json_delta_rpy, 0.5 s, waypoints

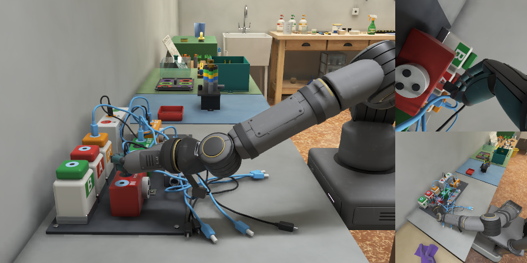R 624 166 110, 49 -83 -25, 87 49 6, 7, tips 13 29 104, 17 50 106, 4 48 105. Base. Camera 476 863 415, 0 -94 -33, -100 0 0

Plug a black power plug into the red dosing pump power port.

{"arm": {"position": {"x": -1.2, "y": 0.8, "z": -4.9}, "grip": 0.00, "thumb": {"thumb_x": 1.6, "thumb_y": 15.1, "thumb_z": -5.7}, "index": {"index_x": -0.4, "index_y": -10.2, "index_z": -3.6}, "middle": {"middle_x": 0.2, "middle_y": -4.3, "middle_z": -2.1}}}
